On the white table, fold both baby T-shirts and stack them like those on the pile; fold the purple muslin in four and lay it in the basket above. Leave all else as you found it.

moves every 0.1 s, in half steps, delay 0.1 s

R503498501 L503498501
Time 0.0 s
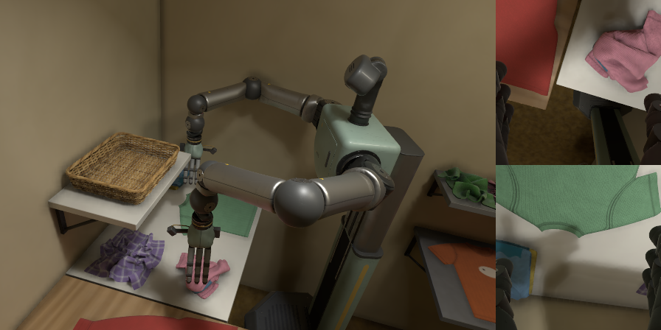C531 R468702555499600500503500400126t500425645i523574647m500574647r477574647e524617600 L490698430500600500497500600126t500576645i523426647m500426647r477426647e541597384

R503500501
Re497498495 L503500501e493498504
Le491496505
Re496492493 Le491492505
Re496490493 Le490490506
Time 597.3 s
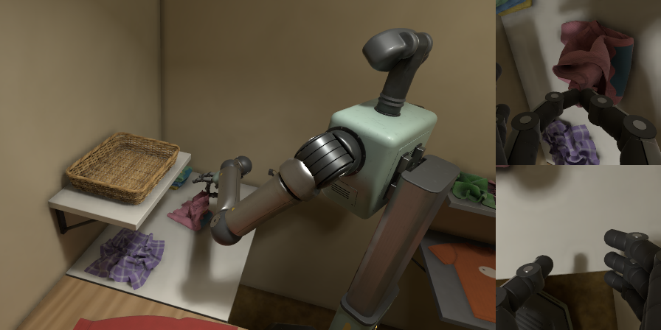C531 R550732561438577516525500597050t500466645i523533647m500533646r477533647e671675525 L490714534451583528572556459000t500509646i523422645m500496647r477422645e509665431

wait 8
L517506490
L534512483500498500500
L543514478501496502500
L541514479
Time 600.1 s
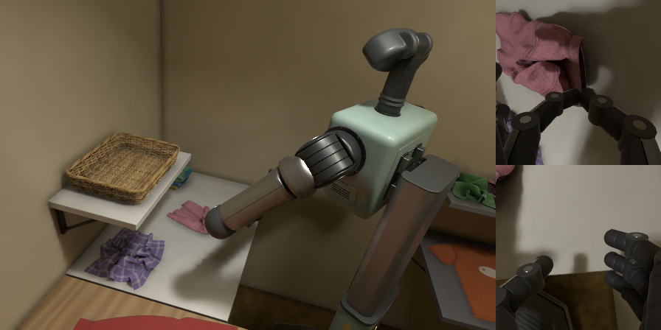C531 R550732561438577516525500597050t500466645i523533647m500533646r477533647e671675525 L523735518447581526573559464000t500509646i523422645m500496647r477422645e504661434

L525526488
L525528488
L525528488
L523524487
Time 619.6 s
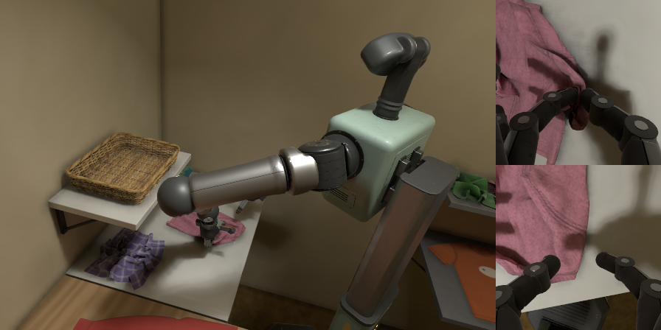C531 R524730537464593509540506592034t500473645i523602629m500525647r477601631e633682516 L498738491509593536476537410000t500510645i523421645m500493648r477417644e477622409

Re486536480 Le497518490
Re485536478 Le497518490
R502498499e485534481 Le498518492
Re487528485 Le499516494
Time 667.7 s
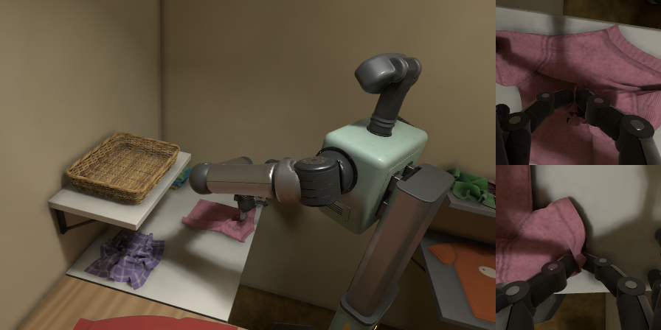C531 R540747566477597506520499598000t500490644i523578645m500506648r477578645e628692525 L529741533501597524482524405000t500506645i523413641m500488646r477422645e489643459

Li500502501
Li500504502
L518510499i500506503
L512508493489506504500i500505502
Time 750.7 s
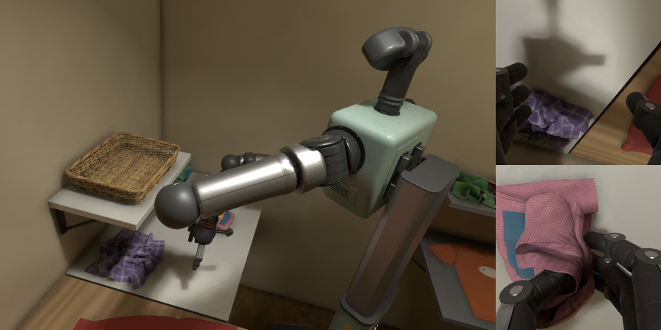C531 R494729537476597505405476521001t500493644i523514646m500511650r477514646e596663524 L486718455480598504509506401095t500557645i523445646m500445646r477445646e481612389

R518482494501500502500
R522484494499500503500
R524484493500500504500
R524484493
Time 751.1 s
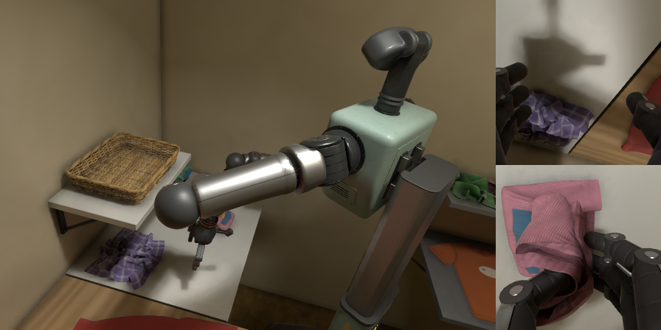C531 R497726536474596505406474521001t500493644i523514646m500511650r477514646e601667522 L486718455480598504509506401095t500557645i523445646m500445646r477445646e481612389

R521484492501500502500
R521486492501500502500
R524490493501500502500
R525492495
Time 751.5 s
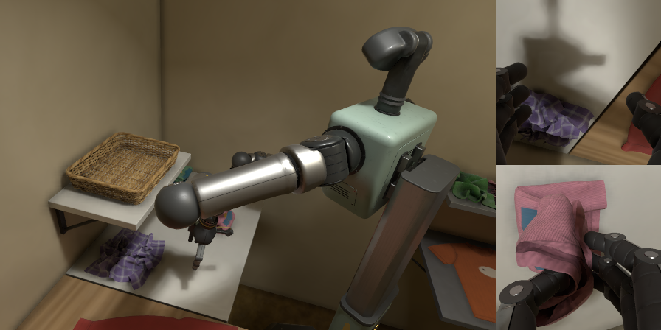C531 R502723534472596506406472521001t500493644i523514646m500511650r477514646e606670520 L486718455480598504509506401095t500557645i523445646m500445646r477445646e481612389

R525492495
R522494494
R515504494499500498500
R505514497498500497500
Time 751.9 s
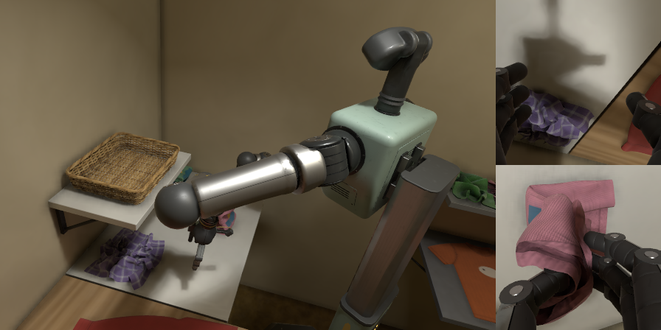C531 R506722533472596506406471520001t500493644i523514646m500511650r477514646e610673518 L486718455480598504509506401095t500557645i523445646m500445646r477445646e481612389

R500520500500500496500
R497520502500500496500
R495518503498500497500
R493516504498500497500
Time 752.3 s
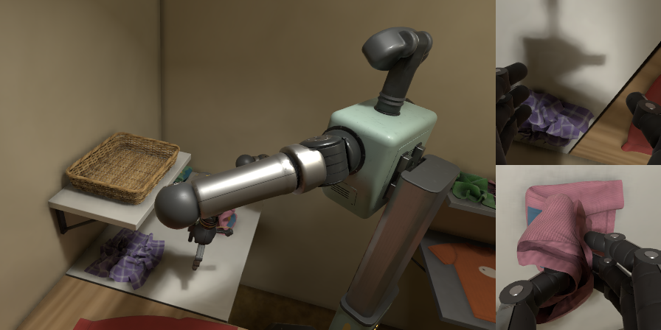C531 R506726533475597506406474521001t500493644i523514646m500511650r477514646e609672519 L486718455480598504509506401095t500557645i523445646m500445646r477445646e481612389

R491514505500500496500
R489516504500500496500
R485518506500500496500
R483516507498500497500
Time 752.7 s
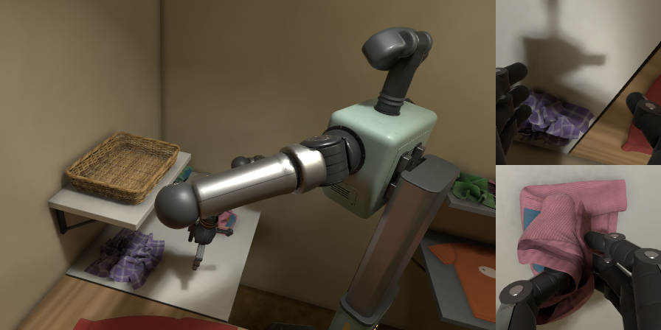C531 R504730534478597505405477521001t500493644i523514646m500511650r477514646e605669520 L486718455480598504509506401095t500557645i523445646m500445646r477445646e481612389

R490508503499500498500
hold
hold
R505498501
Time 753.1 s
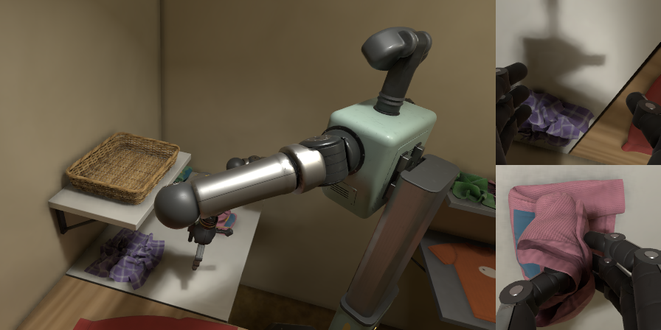C531 R501732535480598504404480521001t500493644i523514646m500511650r477514646e601667522 L486718455480598504509506401095t500557645i523445646m500445646r477445646e481612389

hold
hold
R500498500
hold
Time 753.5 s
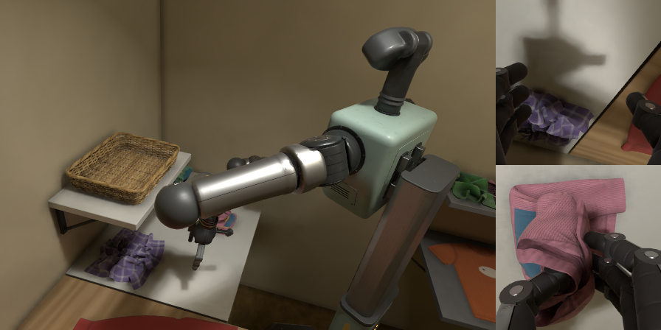C531 R501732535480598504404479521001t500493644i523514646m500511650r477514646e601667522 L486718455480598504509506401095t500557645i523445646m500445646r477445646e481612389

hold
hold
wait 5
R503498501
Re490492515
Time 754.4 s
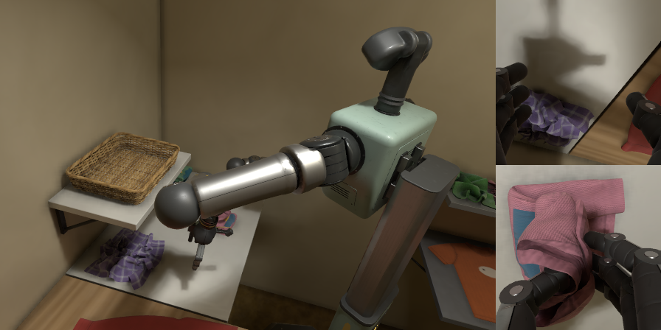C531 R501732535480598504404479521001t500493644i523514646m500511650r477514646e601667522 L486718455480598504509506401095t500557645i523445646m500445646r477445646e481612389

hold
R499500503e487486517
R494500501
R489500504
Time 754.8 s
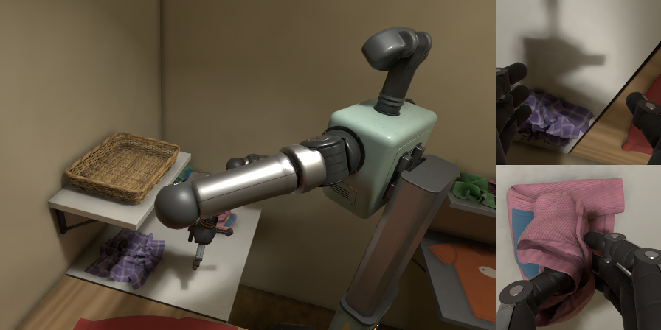C531 R500732535480598505404479521001t500493644i523514646m500511650r477514646e600666524 L486718455480598504509506401095t500557645i523445646m500445646r477445646e481612389

R488502503
R487500505
R487502505
R490502506
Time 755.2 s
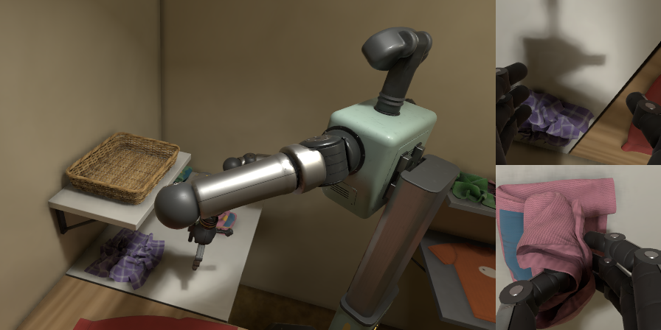C531 R497733536480598504404480521001t500493644i523514646m500511650r477514646e596663526 L486718455480598504509506401095t500557645i523445646m500445646r477445646e481612389

R491506505
R492508502
R490506503
R493508504
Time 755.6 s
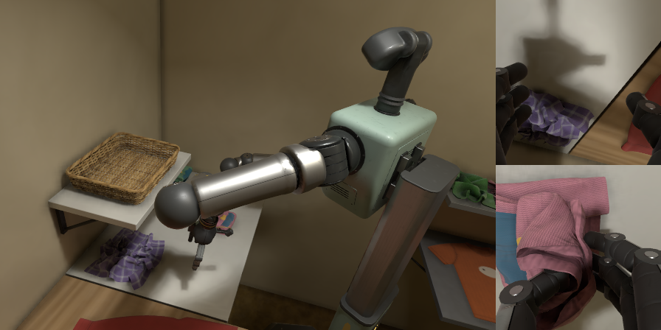C531 R494735537480598504404480521001t500493644i523514646m500511650r477514646e593660526 L486718455480598504509506401095t500557645i523445646m500445646r477445646e481612389

R493508504
R493510504
R494510501
R494510501
